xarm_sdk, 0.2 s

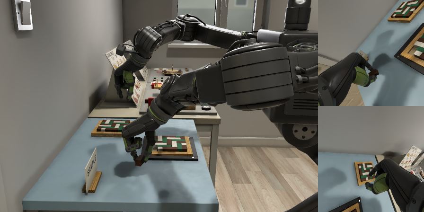R 544 -61 166, 0 0 -100, 81 -59 0, 12, tips 15 28 124, 15 65 126, 7 44 74, -10 41 66, -21 40 59. L 447 192 61, 0 0 -100, -98 21 0, 4, tips 15 -32 124, 16 -58 126, 7 -44 65, -10 -41 58, -21 -40 52. Base. Camera 318 912 419, 10 -95 -28, -99 -11 1
right.set_servo_cartesian([543.5, -61.5, 165.5, -179.9, -0.1, 54.1])
right.set_gripper_position(103)
right.move_thumb(15.1, 27.8, 124.3)
right.move_index(15.1, 65.2, 125.6)
right.move_middle(6.6, 43.6, 74.4)
right.move_ring(-9.7, 40.6, 66.3)
right.move_little(-21.0, 39.5, 59.3)
left.set_servo_cartesian([447.4, 192.3, 61.2, 179.8, 0.0, -102.1])
left.set_gripper_position(35)
left.move_thumb(15.2, -32.1, 124.5)
left.move_index(15.8, -57.8, 125.8)
left.move_middle(6.7, -44.2, 65.0)
left.move_ring(-9.7, -40.9, 57.5)
left.move_little(-21.2, -39.9, 52.3)
base.move(0.0, 0.0, 0.0)

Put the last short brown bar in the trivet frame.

right.set_servo_cartesian([543.6, -61.4, 165.4, -179.9, -0.1, 54.1])
right.set_gripper_position(104)
right.move_thumb(14.9, 27.9, 124.3)
right.move_index(14.9, 64.5, 125.6)
right.move_middle(5.7, 43.9, 74.6)
right.move_ring(-9.7, 40.7, 66.5)
right.move_little(-20.7, 39.5, 59.2)
left.set_servo_cartesian([441.2, 142.3, 62.8, 179.8, -0.1, -94.5])
left.set_gripper_position(0)
left.move_thumb(16.9, -44.4, 120.5)
left.move_index(17.6, -46.4, 122.0)
left.move_middle(6.7, -44.7, 63.3)
left.move_ring(-9.7, -41.6, 56.3)
left.move_little(-20.8, -39.9, 51.8)
base.move(0.0, 0.2, 0.0)
